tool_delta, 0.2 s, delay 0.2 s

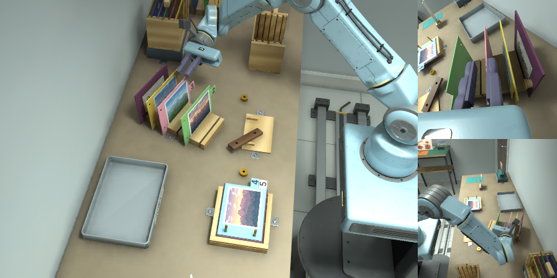R -44 926 966, -48 21 -85, -85 13 51, 15. Camera 1859, 2 78 62, 100 -3 0

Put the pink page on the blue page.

R477498506500500498500
